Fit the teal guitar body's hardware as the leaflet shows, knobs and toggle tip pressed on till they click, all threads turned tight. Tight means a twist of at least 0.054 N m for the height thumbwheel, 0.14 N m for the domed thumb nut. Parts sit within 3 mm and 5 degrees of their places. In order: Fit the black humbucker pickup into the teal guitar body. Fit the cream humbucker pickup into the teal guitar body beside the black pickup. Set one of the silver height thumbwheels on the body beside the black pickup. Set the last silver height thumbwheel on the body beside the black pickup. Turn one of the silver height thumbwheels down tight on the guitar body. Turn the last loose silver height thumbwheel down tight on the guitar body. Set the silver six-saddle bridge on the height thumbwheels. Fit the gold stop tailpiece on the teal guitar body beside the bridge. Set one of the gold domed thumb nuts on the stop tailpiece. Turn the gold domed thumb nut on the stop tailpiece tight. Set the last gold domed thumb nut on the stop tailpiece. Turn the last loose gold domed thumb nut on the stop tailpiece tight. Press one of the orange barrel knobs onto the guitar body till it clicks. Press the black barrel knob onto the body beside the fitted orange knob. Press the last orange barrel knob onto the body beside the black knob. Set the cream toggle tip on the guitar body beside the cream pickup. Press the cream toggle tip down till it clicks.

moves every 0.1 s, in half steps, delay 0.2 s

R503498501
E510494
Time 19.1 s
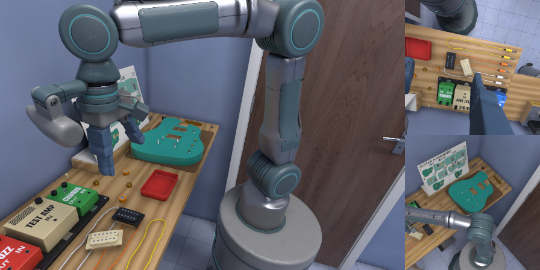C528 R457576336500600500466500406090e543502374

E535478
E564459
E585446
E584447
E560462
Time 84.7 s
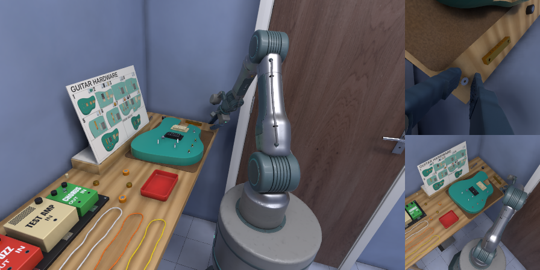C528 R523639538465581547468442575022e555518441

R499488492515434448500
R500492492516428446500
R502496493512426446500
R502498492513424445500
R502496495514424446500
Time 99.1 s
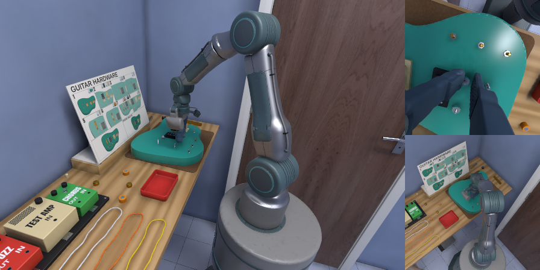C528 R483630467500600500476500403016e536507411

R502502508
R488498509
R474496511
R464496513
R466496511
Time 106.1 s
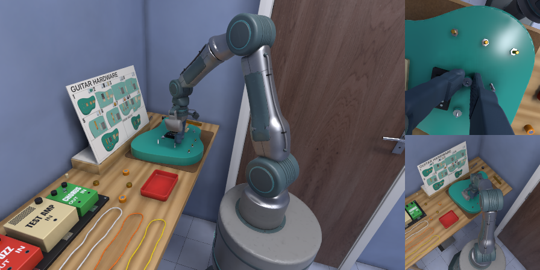C528 R481633468500600499476499403016e533509414

R494498493
R527496483
R549496481
R544496493
R517498504
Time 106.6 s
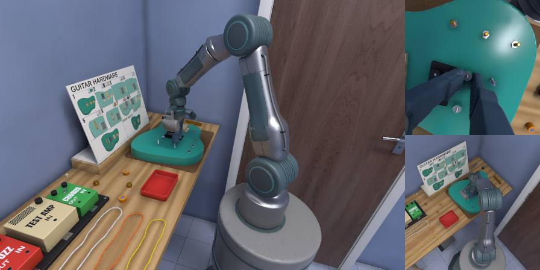C528 R480633467500600500476500403016e532509414

R488498509
R473498509
R464498511
R465498509
R478498503
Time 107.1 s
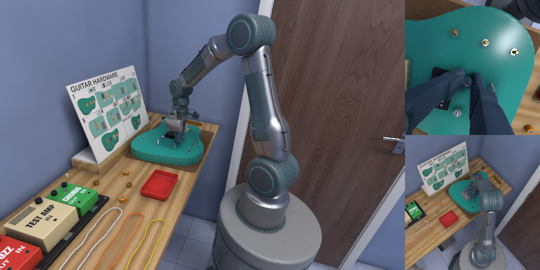C528 R481633468500600499476500403016e533509414

R498496492
R527496483
R549496481
R541498492
R517498504
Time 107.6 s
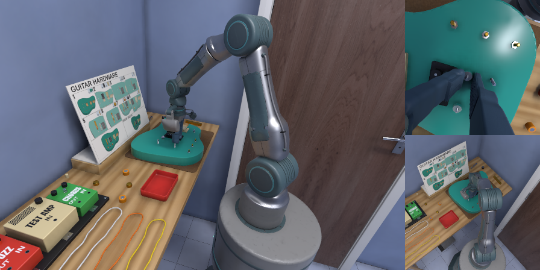C528 R480633467500600500476500403016e532509414

R490498509
R473498509
R464498511
R463498509
R478496501
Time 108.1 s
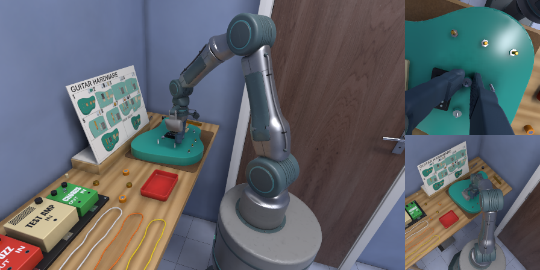C528 R480633468500600500476500403016e532509414

R494498493500496500500
R515498488500478500500
R528500487500460500500
R525500493502448502500
R514502496502450500500
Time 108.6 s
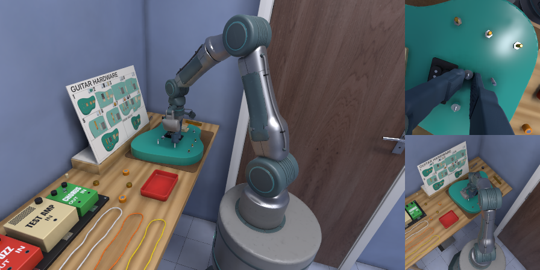C528 R479633468500600500485500401016e531510414

R504502500500466500500
hold
hold
hold
R500496500502500500484
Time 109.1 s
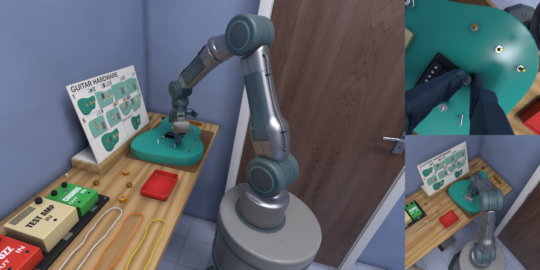C528 R482634468500600500514500401016e533509414

R500494502
hold
R502496500
hold
R500498500500504500500
R498498500500522500500
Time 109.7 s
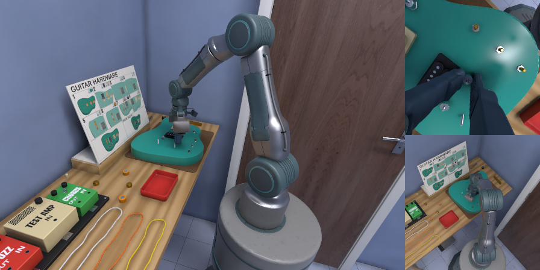C528 R482634468500600500514500401016e533509414

R498498498500542500500
R496500500502554500500
R496502498502552500500
R498504498502534500500
R498506498502514502500
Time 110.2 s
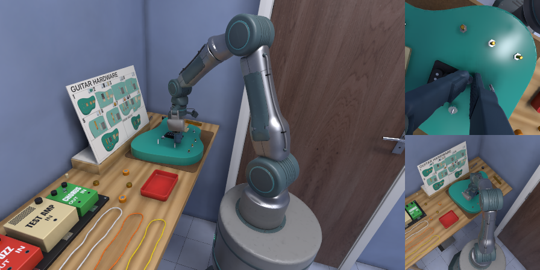C528 R481633468501600499486499401008e533509414

R500506498
hold
hold
R498506499502522500500
R498506499502540500500
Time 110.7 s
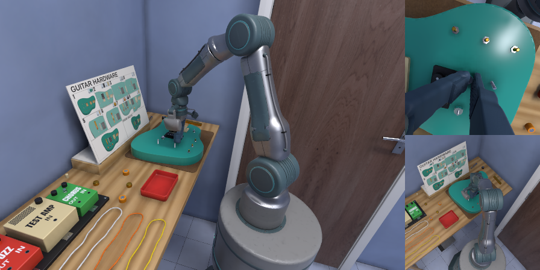C528 R481633469500600499475499403007e533509414

R498506501502532499500
hold
R502502499
hold
hold
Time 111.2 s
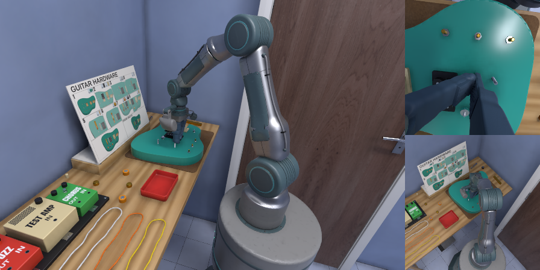C528 R480633469500600500458500409000e532510414

R500502500500522500500
R500502500500540500500
R500502500500534500500
hold
hold
hold
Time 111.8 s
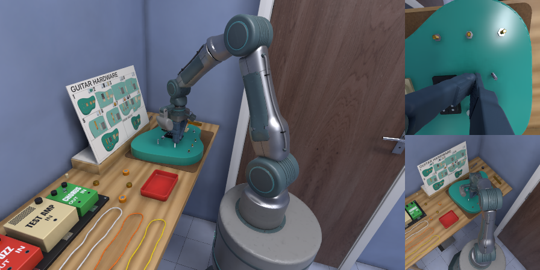C528 R480633469500600500441500419000e532510414

R501502502501522502500
R501502502501540502500
R501502502500534500500
hold
hold
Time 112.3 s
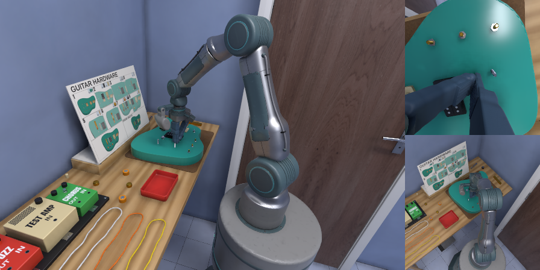C528 R479633469500600500427500431000e532510415

hold
R501502501501522499500
R501500501501540499500
R502502501500532500500
hold
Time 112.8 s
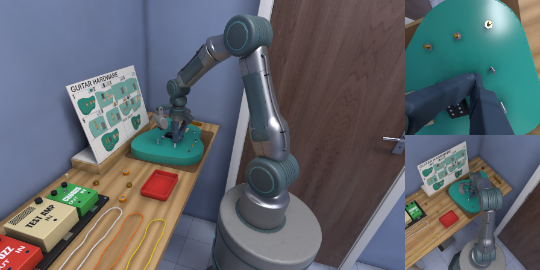C528 R479633469500600500421501439000e532510415

R503500499500502500500
hold
hold
R502502501500522500500
R502502501500540500500
R502502501500534500500
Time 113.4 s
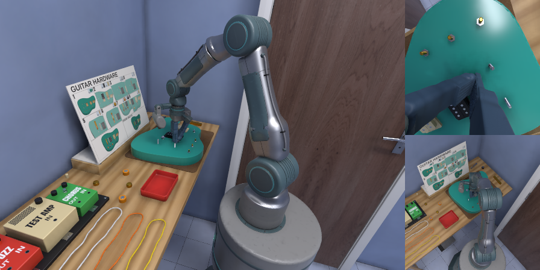C528 R479633469500600500415500448000e532510415

hold
hold
hold
R502502501500522500500
R502502501500540500500
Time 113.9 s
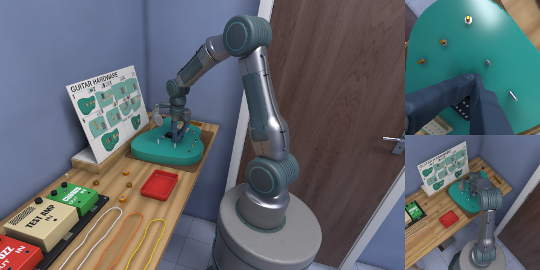C528 R479633470500600500407500465000e531510415

R502502501500534500500
hold
hold
hold
R504500501500522500500
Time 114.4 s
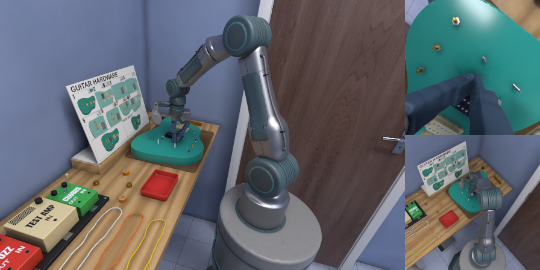C528 R479633470500600500401500483000e531510415

R504500501500540500500
R504502500500534500500
hold
hold
hold
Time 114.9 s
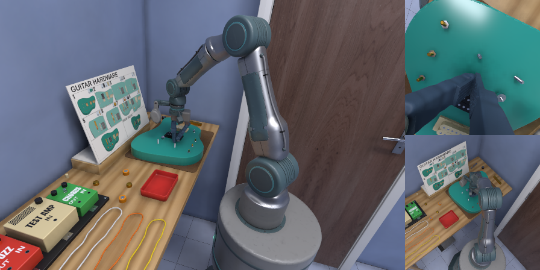C528 R479633470500600500400500502000e531510415

R504500500500520500500
R504500502500538500500
R504500502500534500500
hold
hold
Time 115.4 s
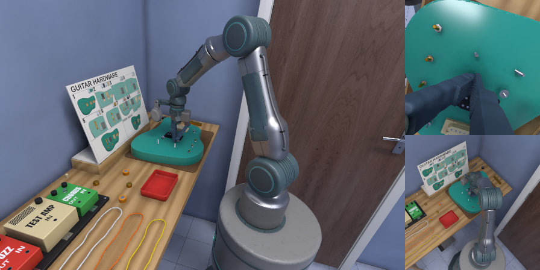C528 R479633471500600500402500518000e531510416

R503502497
hold
R503502497500500500516
hold
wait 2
R507508494500500498500
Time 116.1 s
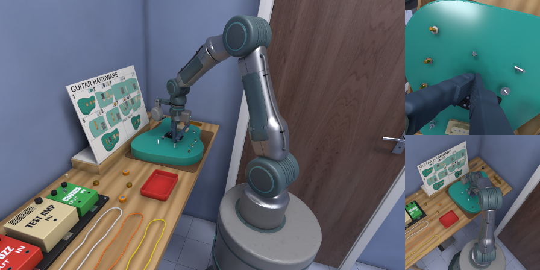C528 R478632471499600501402499521003e531510415

hold
R502498498
R500494498
R497492497500486500500
R496492493500460500500
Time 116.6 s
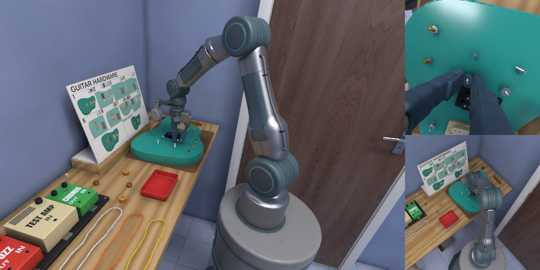C528 R479634471500600500402500521016e531510416

R498494490500432500500
R501496490500412500500
R504496490500404500500
R506496489500400500500
R506496490500400500500
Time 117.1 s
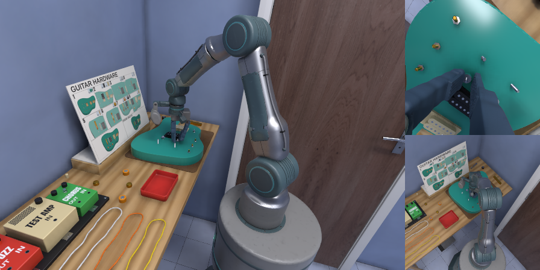C528 R478633470500600500404500472016e531510415

R506498490500400500500
R507498492501408498500
R508498494502418499500
R507496496500440500500
R505498496500470500500
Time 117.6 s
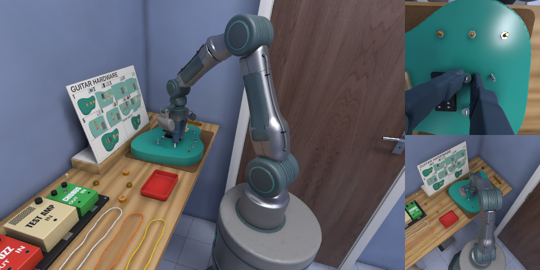C528 R480633468500600500457501410016e532509414

hold
R501498498
hold
hold
hold
R515498494
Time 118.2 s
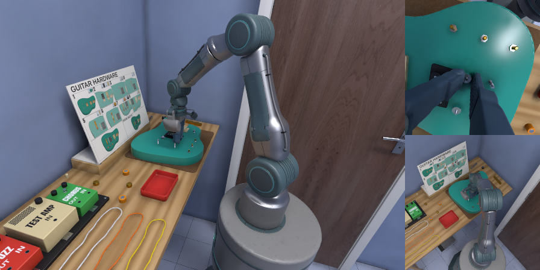C528 R480633468500600500475500403016e533509413

R529498493499500502500
R526498497
R512498505
R488498509
R474498511
R464498513
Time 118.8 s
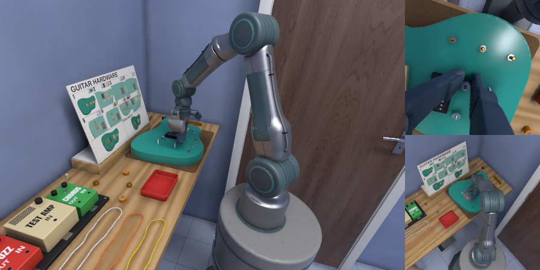C528 R484633467499600499475499403016e535508413

R464498511
R474498503
R494498493
R527498485
R549496483
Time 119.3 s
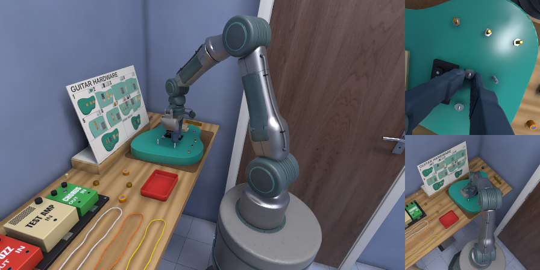C528 R477633469500600499475499403016e531510415

R543496491
R517496504
R490498509
R473498509
R464498511
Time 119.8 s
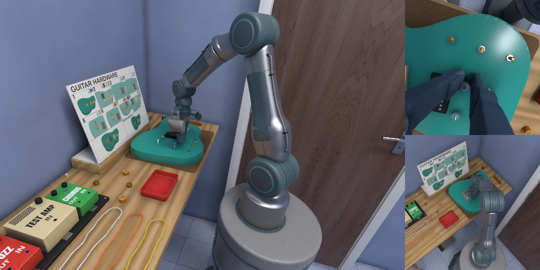C528 R484633468499600500475499403016e535508413

R464498511
R476498502
R494496493
R527498483
R549498481
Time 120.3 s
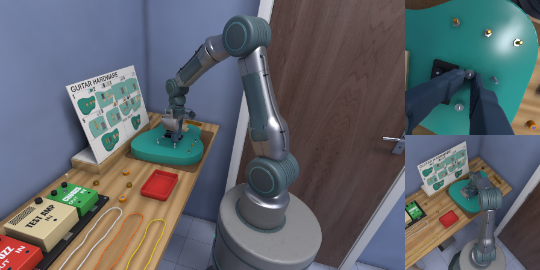C528 R477633469500600499475499403016e531510415

R543496491
R517496504
R488498511
R473498509
R464498511
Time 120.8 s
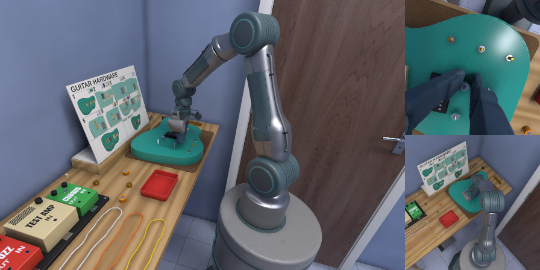C528 R484633468499600500475500403016e535508413

R465498509
R478498502
R494496491502496500500
R515498486502478500500
R528500487500460500500
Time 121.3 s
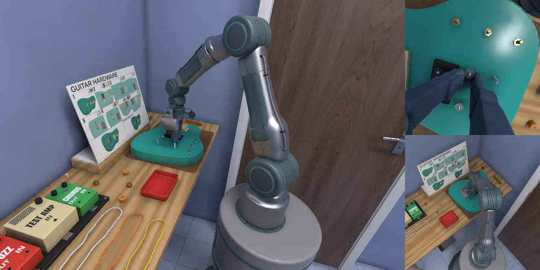C528 R477633469500600500475500403016e531510415

R525502493500448500500
R514502498500448500500
R504502500500466500500
hold
hold
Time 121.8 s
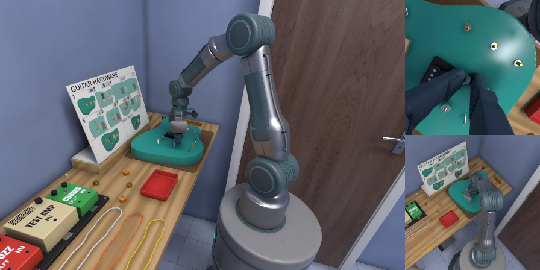C528 R481633468500600500508500400016e533509414

hold
R500496500502500500484
R499496504
hold
R500498498
hold
